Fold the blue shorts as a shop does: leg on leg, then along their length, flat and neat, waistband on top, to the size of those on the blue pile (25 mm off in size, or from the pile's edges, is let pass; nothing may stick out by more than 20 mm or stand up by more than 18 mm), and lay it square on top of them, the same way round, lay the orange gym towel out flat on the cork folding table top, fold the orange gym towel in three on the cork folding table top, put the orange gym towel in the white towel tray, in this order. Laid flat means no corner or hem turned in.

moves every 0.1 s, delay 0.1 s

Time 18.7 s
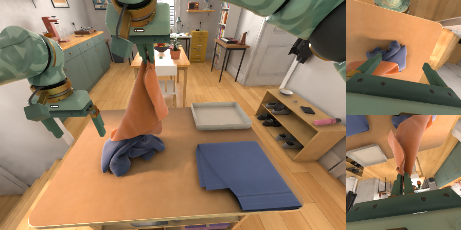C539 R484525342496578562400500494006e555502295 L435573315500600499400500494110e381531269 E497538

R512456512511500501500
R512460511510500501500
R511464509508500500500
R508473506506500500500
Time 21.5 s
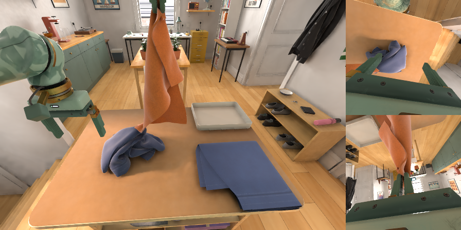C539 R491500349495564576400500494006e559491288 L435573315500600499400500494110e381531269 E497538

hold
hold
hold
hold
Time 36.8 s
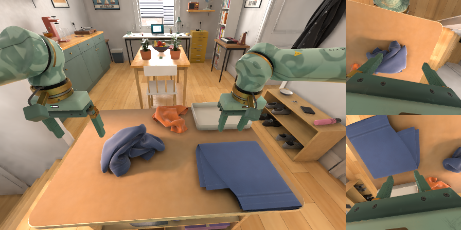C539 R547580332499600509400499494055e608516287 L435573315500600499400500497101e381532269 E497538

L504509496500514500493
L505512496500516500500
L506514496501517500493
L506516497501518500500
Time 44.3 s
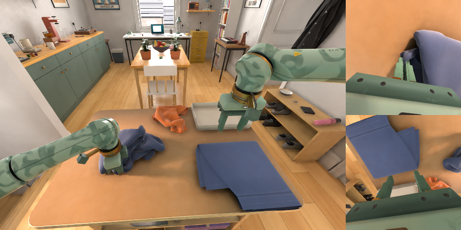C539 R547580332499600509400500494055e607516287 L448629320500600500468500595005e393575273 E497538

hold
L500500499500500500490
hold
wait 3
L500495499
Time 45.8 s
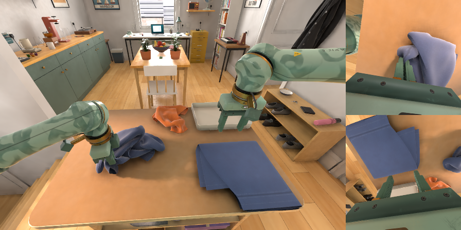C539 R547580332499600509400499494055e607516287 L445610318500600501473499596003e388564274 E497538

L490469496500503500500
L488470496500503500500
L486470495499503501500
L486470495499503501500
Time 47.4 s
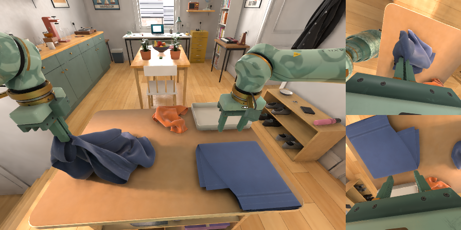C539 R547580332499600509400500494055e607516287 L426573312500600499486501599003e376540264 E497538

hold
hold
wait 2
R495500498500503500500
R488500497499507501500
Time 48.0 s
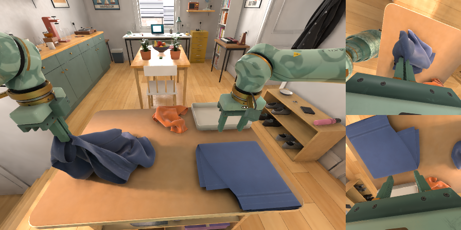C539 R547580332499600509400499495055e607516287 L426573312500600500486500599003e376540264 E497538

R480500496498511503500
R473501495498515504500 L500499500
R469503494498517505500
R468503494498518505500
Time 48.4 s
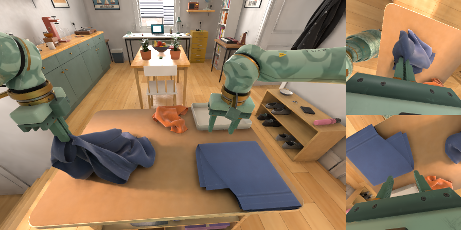C539 R537581330496600506401495513055e603517290 L426573312500600499485501599003e376540265 E497538

R468504494498518505500
R468505494498518505500
R469506494498518505500
R469507493498517506500
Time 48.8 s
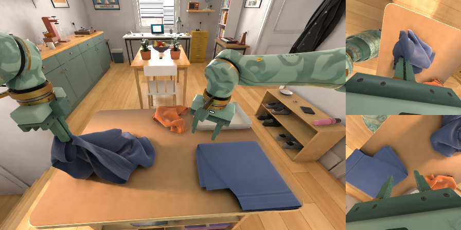C539 R523583327490599505409489540055e596519295 L426573312500600500486500599003e377540265 E497538

R469507493498517506500
R469508494497518505500
R469509494497518505500
R469509494498518506500
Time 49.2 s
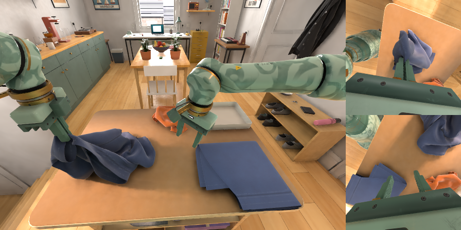C539 R509587325484599504424485564055e588524300 L426573312500600500485500599003e377540265 E497538

R469509494499518506500
R470509494498518505500
R470509495498518505500
R470510495497518505500
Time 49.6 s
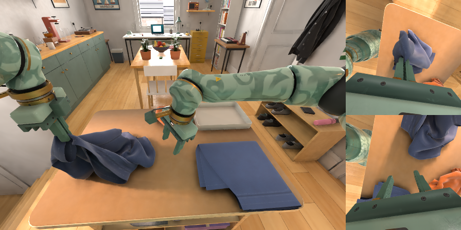C539 R496591322478597505446483582055e580529303 L426573312500600500485500599003e377540265 E497538

R471512494497517505500
R471512493496517505500
R471514493496518505500
R471516494496518504500
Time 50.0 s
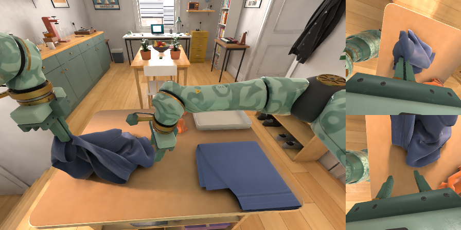C539 R483596319472596506471486595055e571535306 L426573312500600500485500599003e377540265 E497538

R472518494496518504500
R472519494496517505500
R472520494496517505500
R473520494496517505500
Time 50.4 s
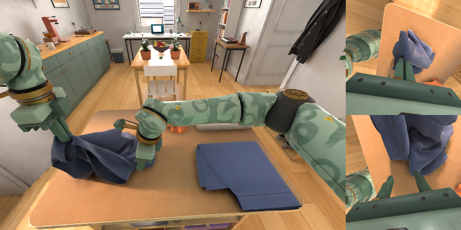C539 R470605317468595507498492600055e561543306 L426573312500600500486500599003e377540265 E497538

R475519494496516504500
R478518495496514504500
R484513496498511503500
R491508497499507502500
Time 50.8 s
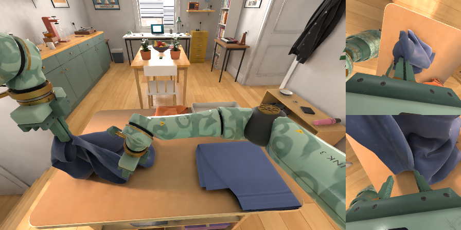C539 R460613314465593508521499598055e552552305 L426573312500600500486500599003e377540265 E497538

R496503498
hold
hold
hold
R501501499500497500500
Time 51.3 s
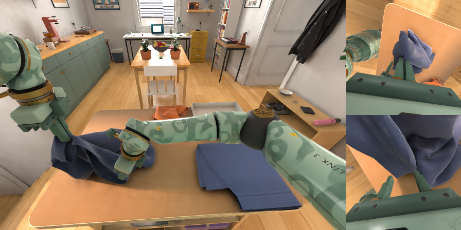C539 R458614314464593509525500597055e550554304 L426573312500600500486500599003e377540265 E497538

R500504498500494499500
R500506496500490499500
R500508495500487499500
R500511496500485498500
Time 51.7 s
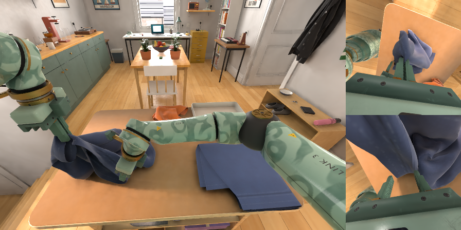C539 R458616313464593506516500599055e549555304 L426573312500600500485501599003e377540265 E497538

R500512496499486498500
R498513497499492499500
R497514498500497500500
R496514499
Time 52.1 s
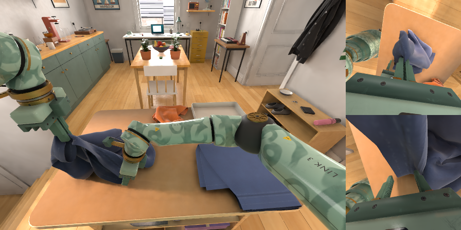C539 R458622312466594499498500600055e547557303 L426573312500600500485500599003e377540265 E497538

R496513500
R496510499
R497506499
hold
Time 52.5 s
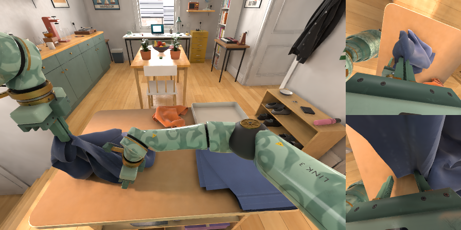C539 R456627312466594499497500600055e545560302 L426573312500600500485500599003e377540265 E497538

hold
hold
hold
R500500500500500500491
hold
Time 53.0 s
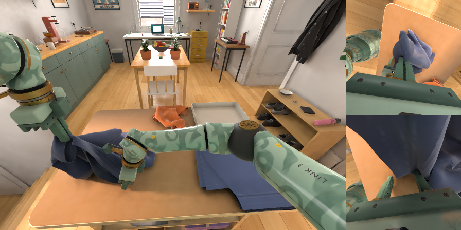C539 R455628312466594499497500600055e544561302 L426573312500600500486500599003e377540265 E497538

hold
hold
R501499499500500500490
hold
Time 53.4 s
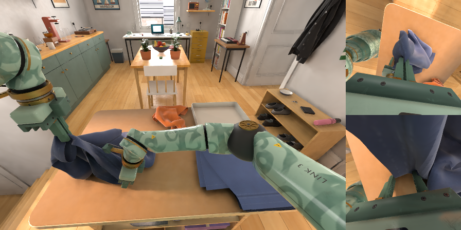C539 R455628312466594499497500600036e544561302 L426573312500600500486500599003e377540265 E497538

R500499500
R500499500500500500490
hold
hold
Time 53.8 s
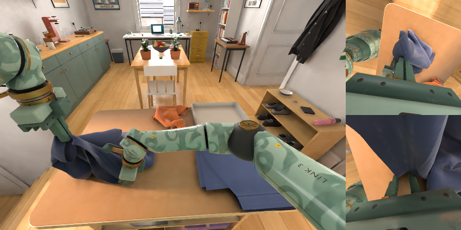C539 R455628312466594499497500600026e544561302 L426573312500600500485500599003e377540265 E497538

hold
R500500499500500500492
hold
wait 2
R500499500500500500491
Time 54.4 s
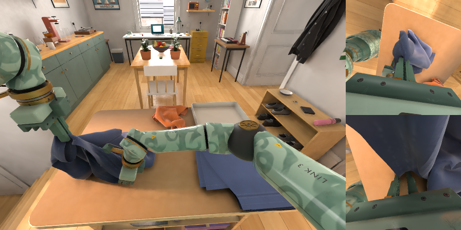C539 R455628312466594499497500600018e544561302 L426573312500600500485500599003e377540265 E497538

hold
hold
hold
R500500499501500500495
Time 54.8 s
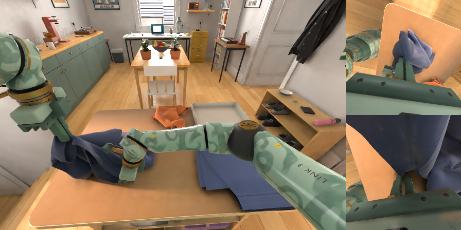C539 R455628312466594499497500600009e544561302 L426573312500600500485500599003e377540265 E497538

hold
R500499499500500500500
hold
hold
hold
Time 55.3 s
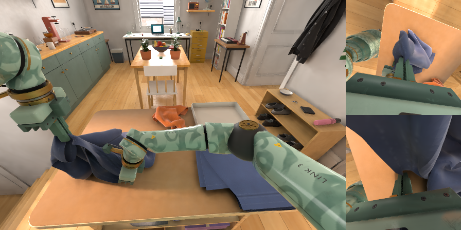C539 R455628311466594499497500600002e544561302 L426573312500600500485500599003e377540265 E497538

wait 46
R502495500 L500498499
R504490500
R506483501 L501497499
R508477501 L501495499
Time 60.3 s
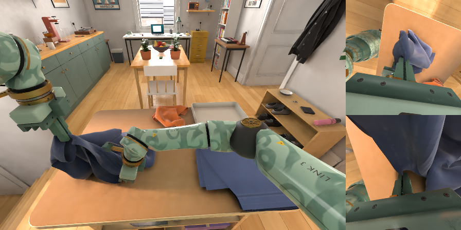C539 R456625312466594499498500600002e545559302 L426573312500600500485500599003e377540265 E497538

R509474501 L501494500
R510473502 L502495499
R510472502 L502495499501501500500
R510472502500500500500 L502494500502501499500e498494497
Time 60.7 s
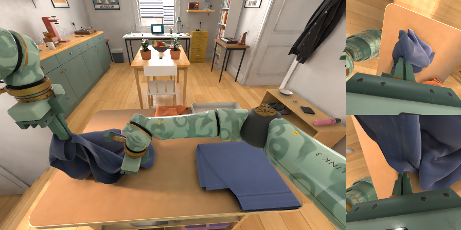C539 R460614313466594499498500600002e550553305 L426571312500600500486500599003e377539265 E497538

R510472501501500501500 L502493501503500499500
R509473501 L502493501503500498500
R510473502500500501500 L502493501503501498500
R510473503501499501500 L502494501504501499500
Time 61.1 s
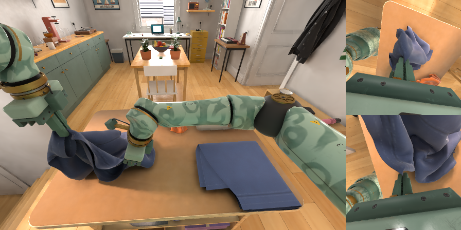C539 R465602314465594501498499600002e556545306 L427568313502600504486497599003e376537264 E497538

R510473503501499501500 L502493501504501499500
R510473502501500501500 L503493501503501498500
R510472503501500501500 L503492502503501498500
R511473503 L503493503503501499500
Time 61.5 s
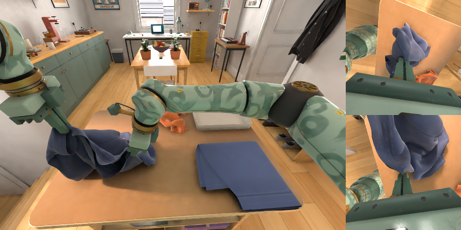C539 R469590315463593502497497600002e561539306 L428565313505599509488492599003e376537263 E497538

R511473503500500501500 L503492503503501499500
R511473503501500501500 L503492503504500498500
R510473503501499501500 L503492502504500498500
R510473503501499501500 L503492502503501499500
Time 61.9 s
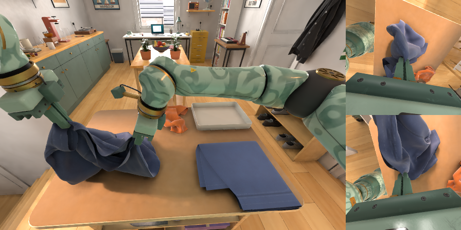C539 R474578317461592503497495600002e566532306 L429562315507599514488487598003e376537264 E497538

R511473504501500501500 L504491504503501499500
R512473504501500501500 L504491504503501498500
R511473504501500501500 L504491503504501498500
R510473504501500501500 L504491503504501499500
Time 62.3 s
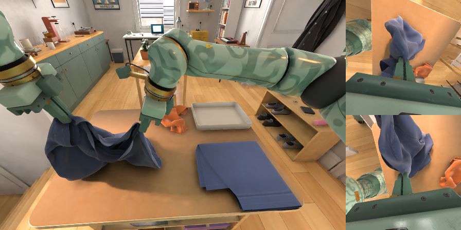C539 R479567319460592504496494600002e571526304 L431559317509598518489483598003e376536264 E497538

R510475503 L504491504503501499500
R510478503500499501500 L504492504502500499500
R507484503 L503494502502500499500
R504490501501500501500 L502496501
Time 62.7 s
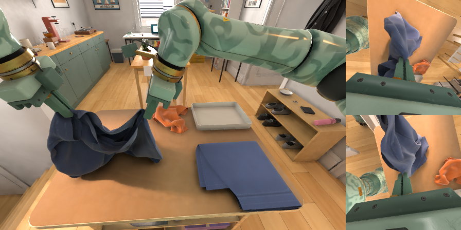C539 R483556320458591504496493600002e575521303 L432556319511597522489479597003e377535265 E497538

R502495500
hold
hold
hold
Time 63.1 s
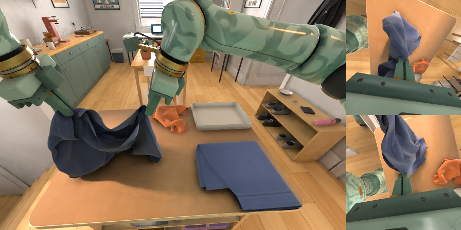C539 R484555321458591505496492600002e576520302 L433555319511597523489478597003e377535265 E497538

hold
hold
hold
hold
hold
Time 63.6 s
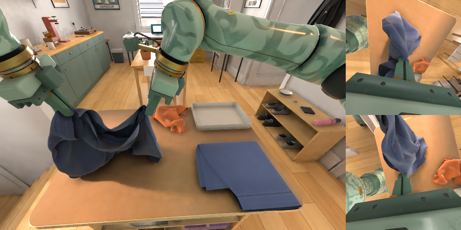C539 R484555321458591505496492600002e576520302 L433555319511597523489478597003e377535265 E497538

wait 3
R500498499
R501493500501500501500 L504499499501501497500
R501487500502500503500 L508499499501501494500
R501479501503501505500 L513499499501501491500
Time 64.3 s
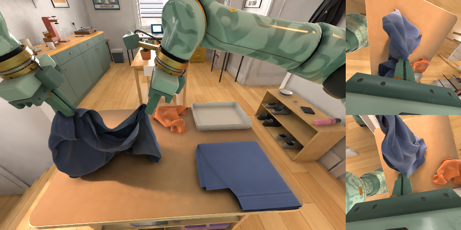C539 R484553321457590506496492600002e576520302 L434555319514596523489478597003e377536265 E497538

R502472502504501507500 L518499499502502487500
R502468502505501508500 L520499500502502485500
R502466502506501508500 L521499500502502485500
R502466503506501508500 L522500499502502484500
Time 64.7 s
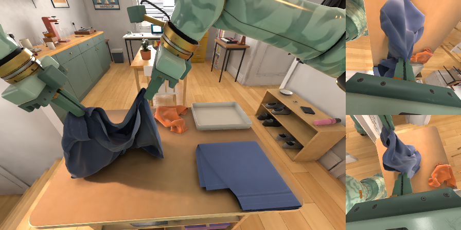C539 R484541322448585512499485599002e580517300 L441555319533591525487478597003e377541265 E497538

R502466503505501508500 L522500499502502484500
R502465502505501509500 L521499499502502484500
R502465502505501509500 L521498499502502484500
R503466502506501508500 L521498499502502484500
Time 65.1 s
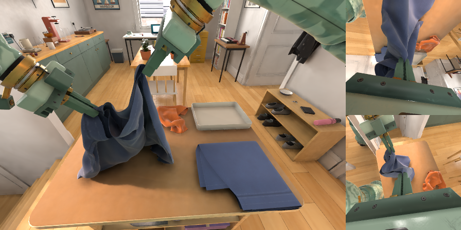C539 R485526323438576519502477597002e584514298 L451555319554580527485478596003e376548263 E497538

R502465502506501508500 L521498499502502484500
R502465502505501508500 L520498499502502485500
R502466502505501508500 L520497499502502485500
R503468502505501508500 L519497499502501485500e504522498
